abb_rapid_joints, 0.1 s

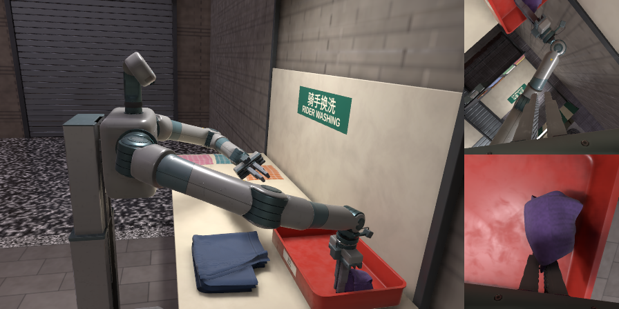R joints 80 39 -99 59 -89 72 20, 734 -399 38, 0 0 -100, 1 -100 0, 8. L joints 69 38 -85 120 -165 1 -158, 539 -102 334, 17 -98 0, 81 14 56, 13. Torso joints 754. Base. Camera 169 -1229 775, 20 94 -29, 98 -20 4
T_ROB_R: MoveAbsJ [79.8,38.7,-99.5,59.0,-88.7,72.2,20.3], vmax, fine, tool0;
T_ROB_R: g_MoveTo 8.3;
T_ROB_L: MoveAbsJ [68.9,38.4,-85.5,119.8,-165.1,0.9,-158.1], vmax, fine, tool0;
T_ROB_L: g_MoveTo 12.8;
Set_torso [754.0];
Set_base [0.0,0.0,0.0];

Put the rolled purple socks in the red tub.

T_ROB_R: MoveAbsJ [78.7,39.0,-99.3,57.2,-88.6,71.3,18.3], vmax, fine, tool0;
T_ROB_R: g_MoveTo 6.7;
